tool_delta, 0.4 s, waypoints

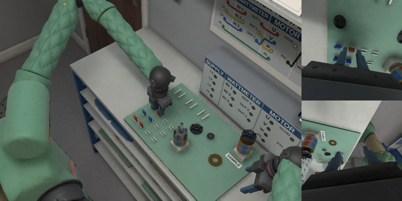R 310 1035 493, -42 89 17, -38 0 -93, 68. L 32 1194 898, 0 100 0, 62 0 -79, 28. Camera 1246, 0 78 62, 100 0 0

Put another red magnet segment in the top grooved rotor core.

R500500500500500500500 L500500506500500502500
